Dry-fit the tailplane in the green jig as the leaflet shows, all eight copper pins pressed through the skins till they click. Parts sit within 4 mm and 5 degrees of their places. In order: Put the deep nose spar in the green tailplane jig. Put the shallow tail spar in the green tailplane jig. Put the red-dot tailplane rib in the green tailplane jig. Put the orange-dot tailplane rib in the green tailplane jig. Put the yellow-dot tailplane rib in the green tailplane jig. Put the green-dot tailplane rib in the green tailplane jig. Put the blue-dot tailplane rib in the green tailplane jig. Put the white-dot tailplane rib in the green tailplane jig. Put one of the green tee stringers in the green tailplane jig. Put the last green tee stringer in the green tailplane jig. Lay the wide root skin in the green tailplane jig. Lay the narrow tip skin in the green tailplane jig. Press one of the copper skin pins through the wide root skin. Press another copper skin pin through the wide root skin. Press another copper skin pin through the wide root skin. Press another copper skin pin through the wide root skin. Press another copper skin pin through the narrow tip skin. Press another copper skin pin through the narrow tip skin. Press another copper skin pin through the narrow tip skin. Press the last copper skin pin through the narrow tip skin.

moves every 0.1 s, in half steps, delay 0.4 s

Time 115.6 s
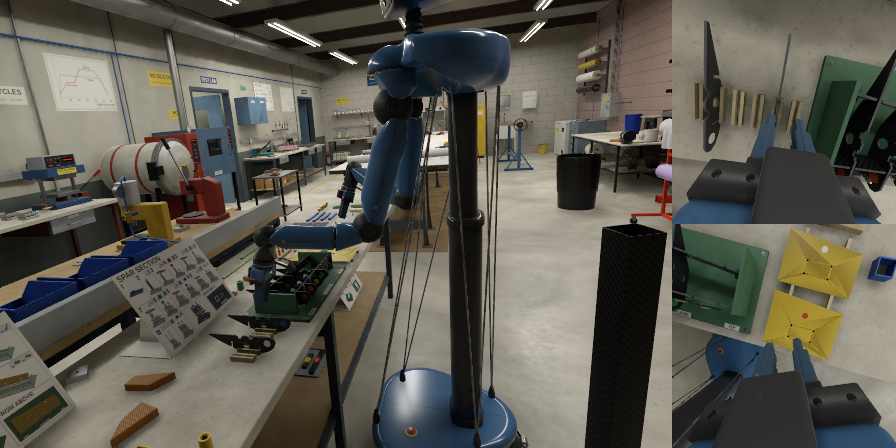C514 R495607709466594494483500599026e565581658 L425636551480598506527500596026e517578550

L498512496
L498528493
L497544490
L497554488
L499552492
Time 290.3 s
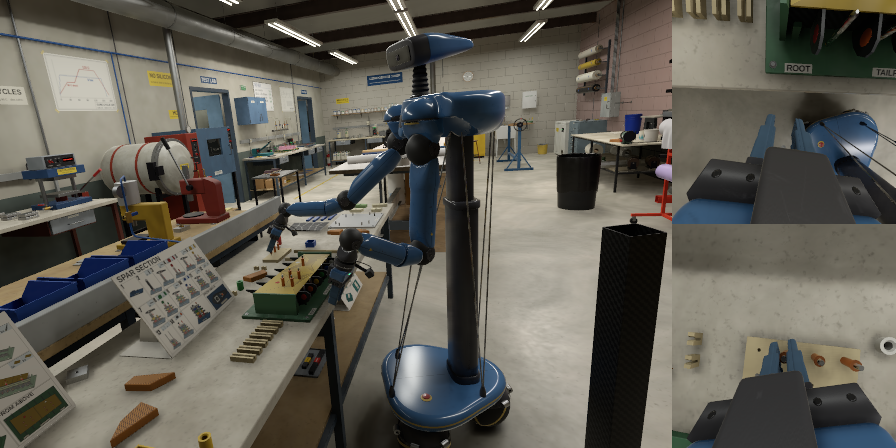C514 R398649738453588500499500600012e503589719 L484643560469594513540500592026e565617593

R547474425
R553482414
R556488410
R556488410
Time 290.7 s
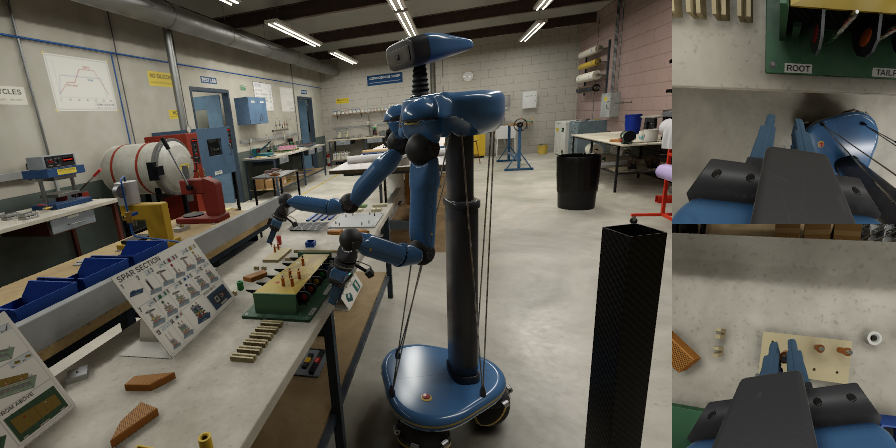C514 R402637733453588500499500600012e506593717 L484643560469594513540500592026e565617593

R555488411
R555490408
R555490408
R555488408
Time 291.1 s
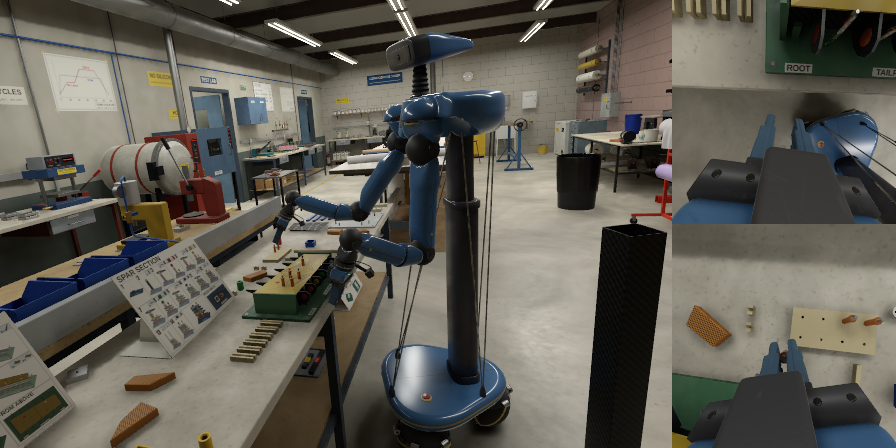C514 R412633716453588500499500600012e516602709 L484643560469594513540500592026e565617593

R556488410
R555488411
R555488411
R555488411
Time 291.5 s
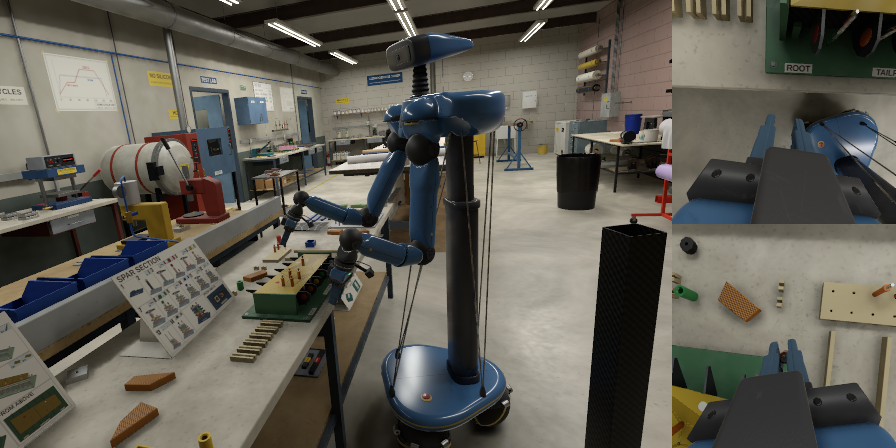C514 R425630694453588500499500600012e526607701 L484643560469594513540500592026e565617593

R553488410
R555488408
R556488410
R555488411
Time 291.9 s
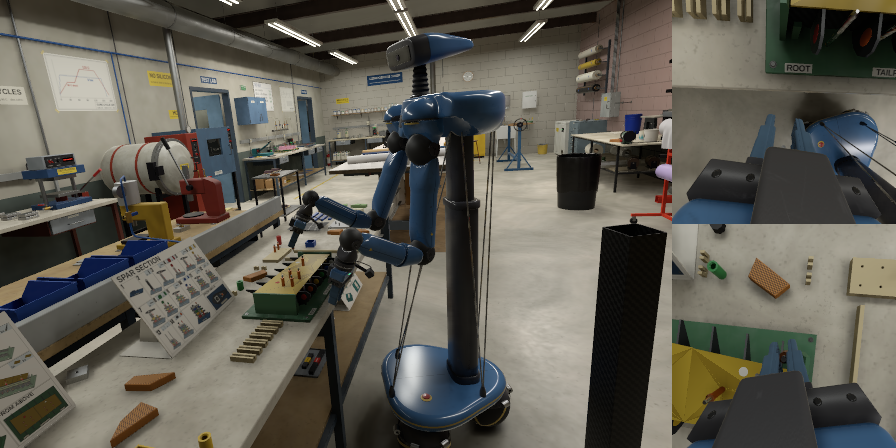C514 R438627674453588500499500600012e534610695 L484643560469594513540500592026e565617593

R549494419
R540504435
R529516455
R515528476
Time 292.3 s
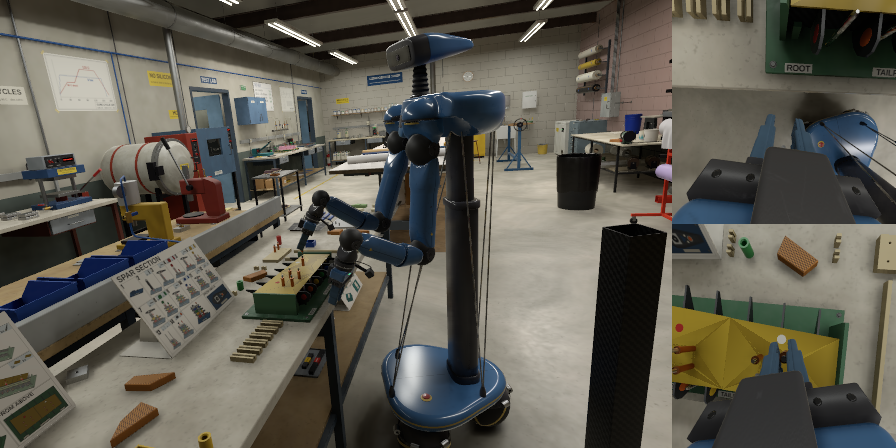C514 R450625655453588500499500600012e539611689 L484643560469594513540500592026e565617593

R504530491
R501524498
R500514500
hold
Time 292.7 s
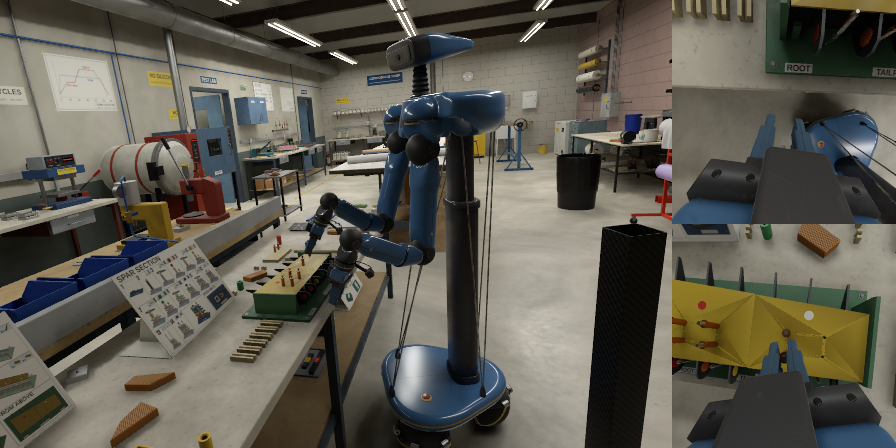C514 R458626642453588500499500600012e542611685 L484643560469594514540500592026e565617593

hold
hold
hold
hold
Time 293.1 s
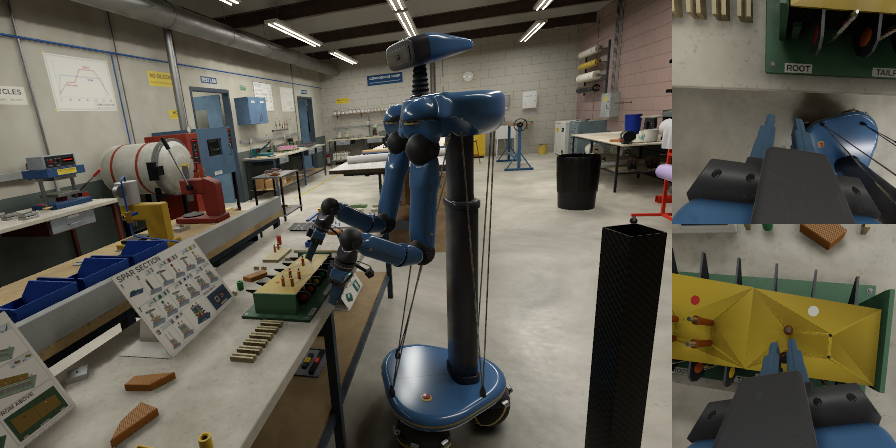C514 R458631641453588500499500600012e543612686 L484643560469594513540500592026e565617593

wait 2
R502502501
R502510501
R500518500499500502500
R501526498
R503534500
R503544500
R502542501
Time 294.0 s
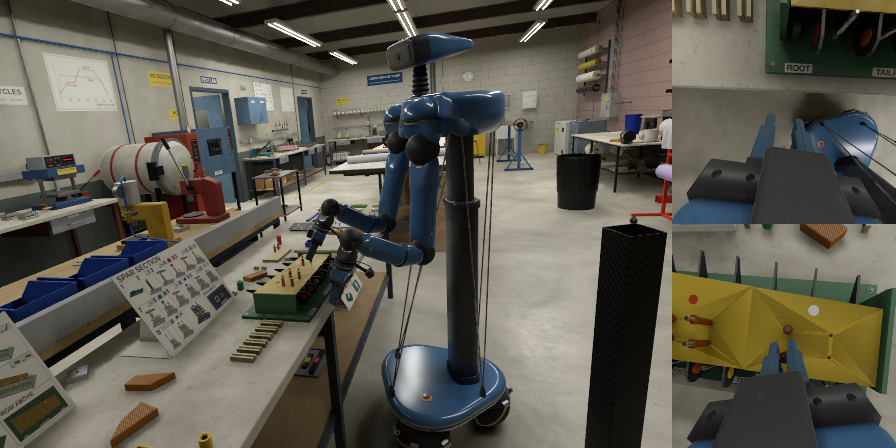C514 R458632641453588499499500600012e544612686 L484643560469594513540500592026e565617593

hold
hold
hold
R502532501
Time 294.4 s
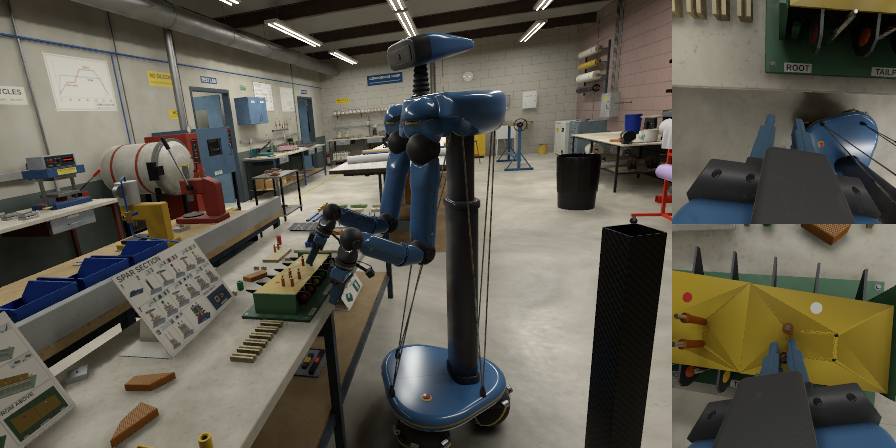C514 R458636641450587499499501600013e546613687 L485643560468594513540500592026e565617593

hold
hold
R502534501
hold
hold
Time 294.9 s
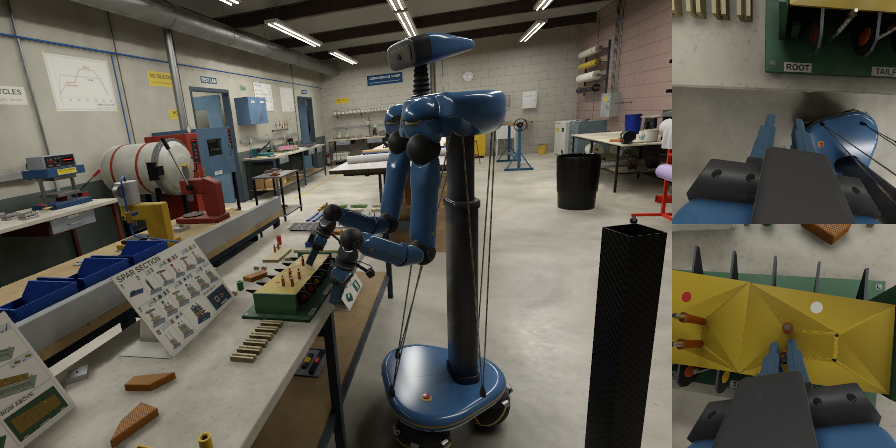C514 R458637641450587498499501600012e546613688 L485643560468594513540500592026e565617593

R500516503502498494512
R499504502
R499500502
R499498502
R502488501
R502480501
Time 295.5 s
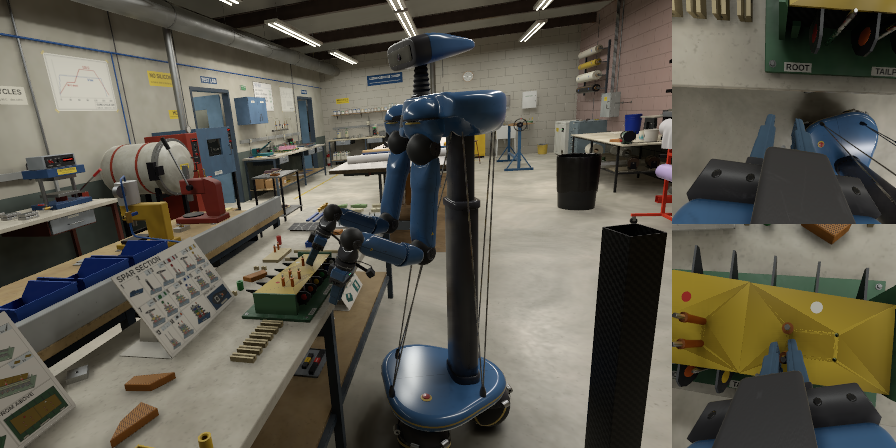C514 R458637641451587498499501600012e546613688 L485643560468594513540500592026e565617593

R498462503
R492448514
R481446535
R469454557
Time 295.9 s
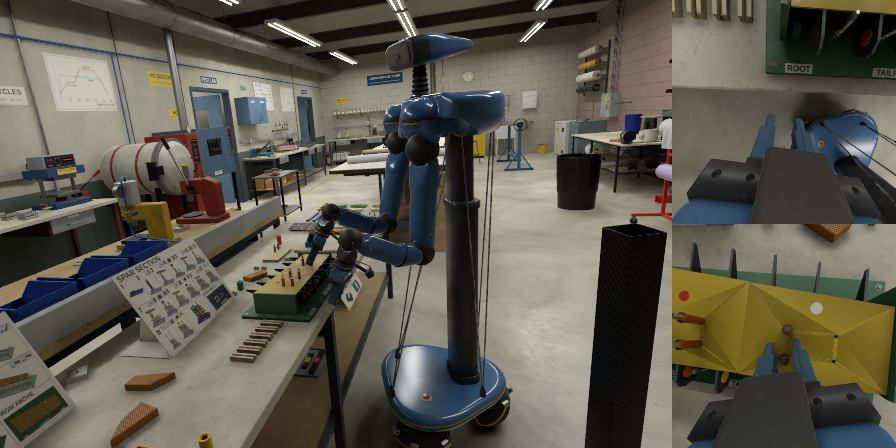C514 R458636641452588499499501600024e545613687 L484643560469594513540500592026e565617593

R458468579
R451482594
R448492598
R448500598
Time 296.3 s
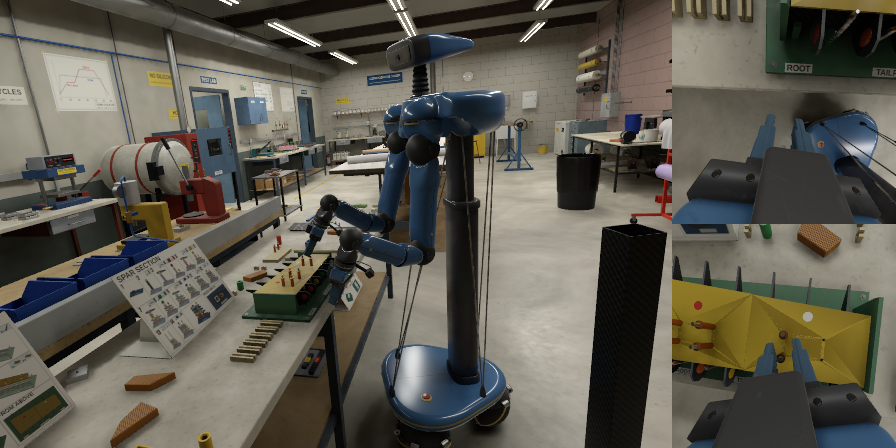C514 R456626645452588499498501600024e542612686 L484643560469594514540500592026e565617593

R449510597
R450516595
R452520596
R451522598
